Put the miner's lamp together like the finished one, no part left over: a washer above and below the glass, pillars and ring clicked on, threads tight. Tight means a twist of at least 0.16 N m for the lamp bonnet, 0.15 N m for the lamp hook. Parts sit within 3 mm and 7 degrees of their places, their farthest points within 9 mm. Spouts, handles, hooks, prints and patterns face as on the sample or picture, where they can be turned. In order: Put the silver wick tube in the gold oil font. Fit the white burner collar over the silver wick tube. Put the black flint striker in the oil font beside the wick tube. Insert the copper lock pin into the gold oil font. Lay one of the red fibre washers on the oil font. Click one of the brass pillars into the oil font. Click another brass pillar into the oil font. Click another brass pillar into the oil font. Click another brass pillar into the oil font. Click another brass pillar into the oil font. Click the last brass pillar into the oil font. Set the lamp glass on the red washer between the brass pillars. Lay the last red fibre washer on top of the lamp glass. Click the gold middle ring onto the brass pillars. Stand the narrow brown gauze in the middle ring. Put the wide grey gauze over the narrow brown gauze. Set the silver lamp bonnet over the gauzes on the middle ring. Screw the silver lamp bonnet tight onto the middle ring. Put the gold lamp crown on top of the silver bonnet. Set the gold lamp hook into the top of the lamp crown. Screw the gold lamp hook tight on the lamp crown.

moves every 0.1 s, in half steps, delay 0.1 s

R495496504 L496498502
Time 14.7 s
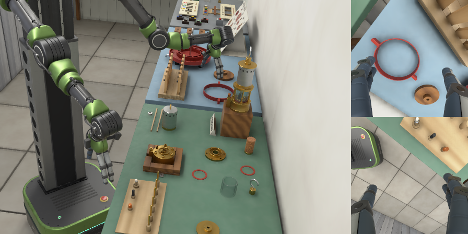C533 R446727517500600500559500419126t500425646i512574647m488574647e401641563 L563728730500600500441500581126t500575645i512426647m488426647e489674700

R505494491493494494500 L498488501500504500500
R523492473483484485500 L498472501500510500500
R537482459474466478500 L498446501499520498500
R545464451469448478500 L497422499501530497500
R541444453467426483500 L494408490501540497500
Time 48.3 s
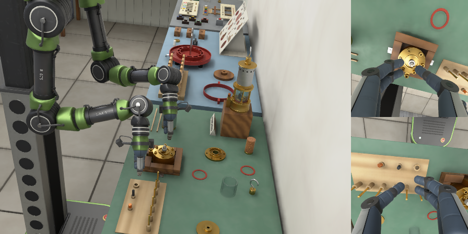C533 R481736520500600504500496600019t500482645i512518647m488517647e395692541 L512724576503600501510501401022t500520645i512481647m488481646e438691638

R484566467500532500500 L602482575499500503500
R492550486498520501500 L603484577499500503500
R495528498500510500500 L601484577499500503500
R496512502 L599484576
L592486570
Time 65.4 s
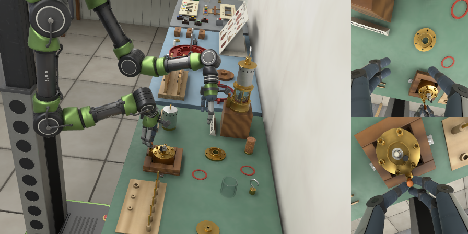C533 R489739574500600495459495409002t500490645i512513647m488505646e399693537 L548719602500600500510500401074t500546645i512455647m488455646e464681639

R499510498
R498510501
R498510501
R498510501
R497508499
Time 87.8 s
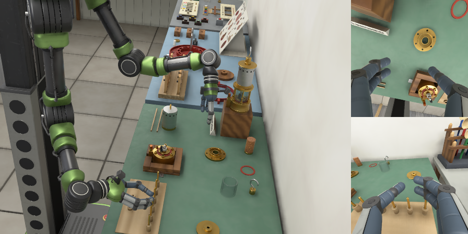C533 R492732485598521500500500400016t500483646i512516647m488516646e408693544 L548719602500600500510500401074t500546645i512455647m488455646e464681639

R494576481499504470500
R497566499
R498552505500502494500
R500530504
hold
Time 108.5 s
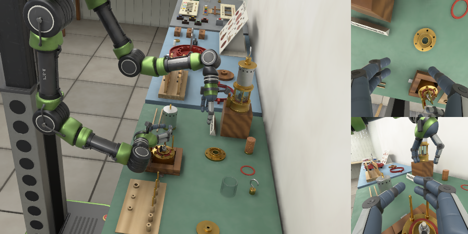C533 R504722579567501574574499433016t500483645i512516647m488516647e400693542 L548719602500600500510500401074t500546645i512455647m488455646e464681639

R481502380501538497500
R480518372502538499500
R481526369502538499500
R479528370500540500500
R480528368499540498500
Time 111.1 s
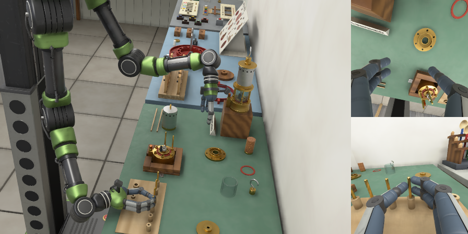C533 R494747500600500497497499400004t500489646i512510647m488510647e407693544 L548719602500600500510500401074t500546645i512455647m488455646e464681639

Rt500503498i500498499m500497498
Rt500508496i500495497m500493496
Rt500513494i500492496m500489495
R498496501t500513494i500491496
R498482501
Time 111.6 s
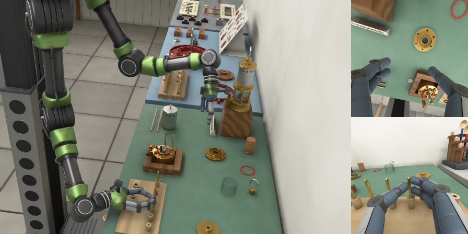C533 R494747500600500497497499400001t500491645i512509646m488509647e407693544 L548719602500600500510500401074t500546645i512455647m488455646e464681639

R498462501
R498438501500498500500m500489496
R499420503500492500500
R502408516499482498500
R508406536499472498500
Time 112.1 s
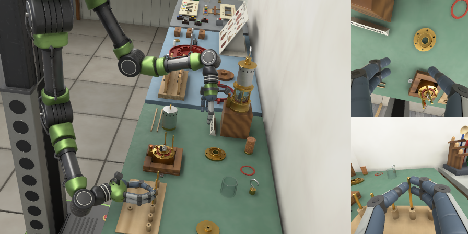C533 R494736500600501500500500400001t500491645i512509646m488508647e405693549 L548719602500600500510500401074t500546645i512455647m488455646e464681639

R516428569501464497500
R523452599502462499500
R529476618502462499500
R530486626499464498500
R530490626499464498500
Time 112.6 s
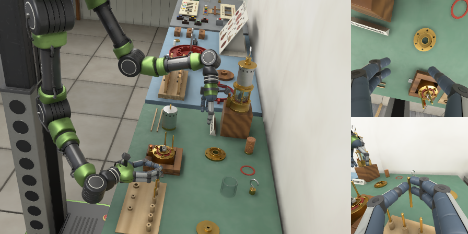C533 R499724519597500525525500403001t500491645i512509646m488508647e401692551 L548719602500600500510500401074t500546645i512455647m488455646e464681639

R530492626499466498500
R532490625500464500500
R532492625500464500500
R532492625500464500500
R531496621500466500500
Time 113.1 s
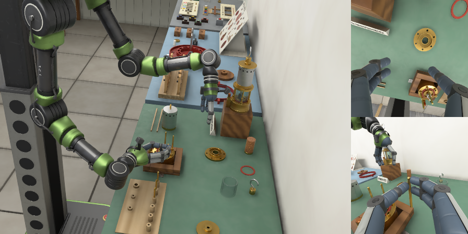C533 R506722546587500549549500413001t500491645i512509646m488508647e398692548 L548719602500600500510500401074t500546645i512455647m488455646e464681639

R527512601499466498500
R519532577499470498500
R511542543500478500500
R504542520500486500500
R500526506500492500500
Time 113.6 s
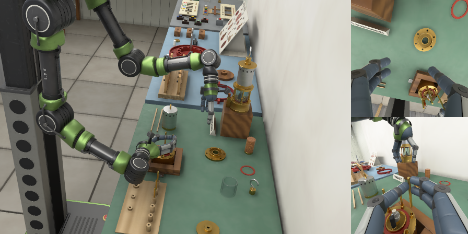C533 R511727564575500566566500425001t500491645i512509646m488508647e405693541 L548719602500600500510500401074t500546645i512455647m488455646e464681639

hold
hold
hold
hold
R498500501
R497504499
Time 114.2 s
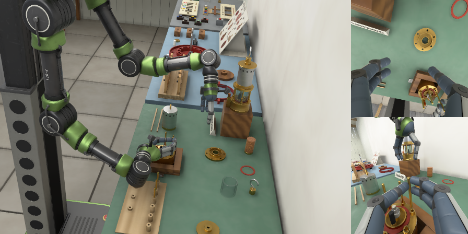C533 R511729565573500568568500427001t500491645i512509646m488508647e408693540 L548719602500600500510500401074t500546645i512455647m488455646e464681639

R497508499498502501500
R497508497
R497510499
R497510499
R498510501
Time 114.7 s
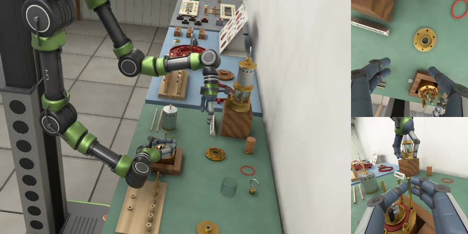C533 R511731565574500568568499426001t500491645i512509646m488508647e408693540 L548719602500600500510500401074t500546645i512455647m488455646e464681639

R498510501
R498510501
R498508501
R498506501
hold
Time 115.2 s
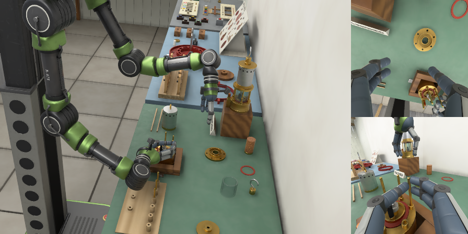C533 R511734564574500568568499426001t500491645i512509646m488508647e409693540 L548719602500600500510500401074t500546645i512455647m488455646e464681639

hold
hold
R498502501t500516492i500486493m500484492
R498504501t500518491i500484493m500483492
R498506501t500519490m500483491
R496510502i500485493
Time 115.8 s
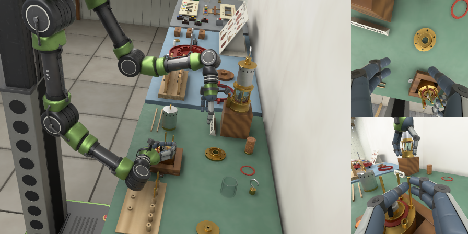C533 R511734564574500568568499426000t500491645i512508646m488508647e410693540 L548719602500600500510500401074t500546645i512455647m488455646e464681639

R496512502m500483492
R498514501
hold
R498510501
R498502501
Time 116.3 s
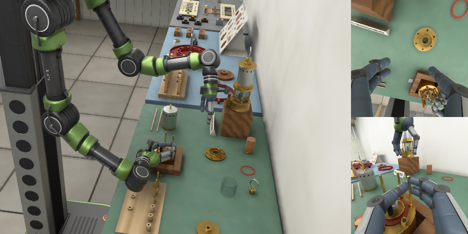C533 R511735565574499568568499426000t500491645i512508646m488508647e410693539 L547719602500600500510500401074t500546645i512455647m488455646e464681639

R498494501
R498494501
hold
hold
hold
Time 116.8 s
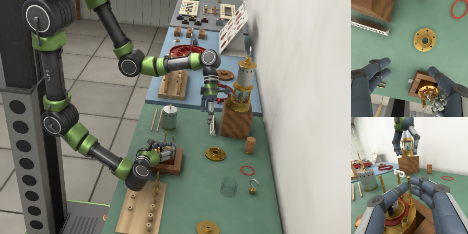C533 R511735565574501568568499426000t500491645i512508646m488508647e410693540 L548719602500600500510500401074t500546645i512455647m488455646e464681639

R498494501t500509496i500492497m500491496
R498492501t500499500i500499500m500499500
Rt500499500i500501500m500501500
Rt500498500i500503500m500503500
R498496501t500497500i500504500m500504500
Rt500497500i500504500m500504500
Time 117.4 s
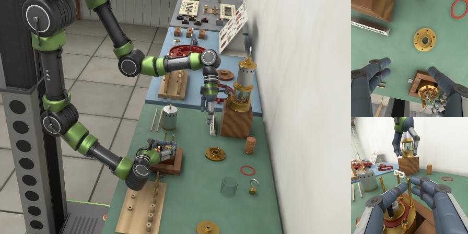C533 R511733564574500568568499426007t500488645i512511647m488511647e409693540 L548719602500600500510500401074t500546645i512455647m488455646e464681639

Rm500504500
R498496501t500497500i500503500m500504500
R498480501
R496460502499502498500i500502500
R496434502499506498500
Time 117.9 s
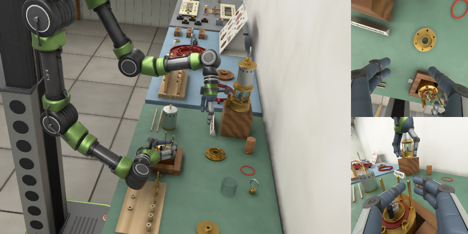C533 R511732564574500568568499426015t500484645i512515647m488516647e409693540 L548719602500600500510500401074t500546645i512455647m488455646e464681639

R494422496500514500500t500499500
R485438463500526500500
R472466427502538499500
R464500396502544499500
R461522384502544499500
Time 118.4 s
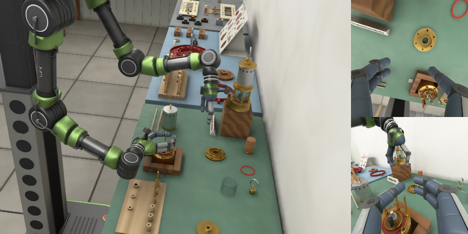C533 R507720554586501552552499414016t500483645i512516647m488516647e395692547 L548719602500600500510500401074t500546645i512455647m488455646e464681639

R462534377502544499500
R461540375502542499500
R461540375500542500500
R460542378500542500500
R462546382500544500500
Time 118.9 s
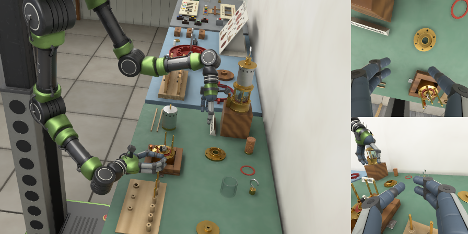C533 R500727529597500526526500403016t500483645i512516647m488516647e395691553 L548719602500600500510500401074t500546645i512455647m488455646e464681639

R467552393500544500500
R476566426500538500500
R486578460500528500500
R495574487500516500500
R497558497
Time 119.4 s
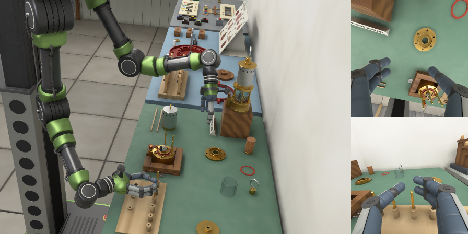C533 R495741512600500499499500400016t500483645i512516647m488516647e400692554 L548719602500600500510500401074t500546645i512455647m488455646e464681639

R497534499
hold
R498504501
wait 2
Rt500503500i500496500m500495499
R500498500t500504500i500495500m500494499
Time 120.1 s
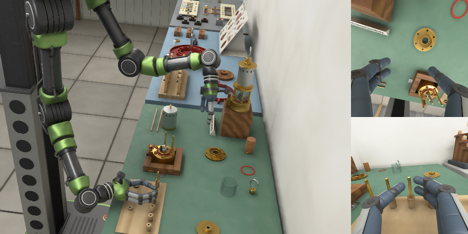C533 R495747511600500497497500400016t500483645i512516647m488516647e402692551 L548719602500600500510500401074t500546645i512455647m488455646e464681639

Ri500495500m500494500
Rt500504500i500495500m500495500
Rt500504500i500495500m500495500
Rt500504500i500495500m500495500
Rt500501500i500499500m500499500
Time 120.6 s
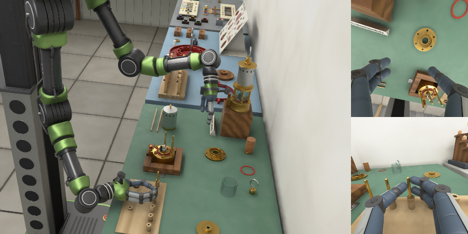C533 R495747511600500497497500400004t500488645i512509647m488509647e402692551 L548719602500600500510500401074t500546645i512455647m488455646e464681639

Rt500505498i500496498m500496498
Rt500510495i500493496m500492496
R498494501t500512494i500491495m500490495
R498478501
R498458501t500511495i500490496m500490495
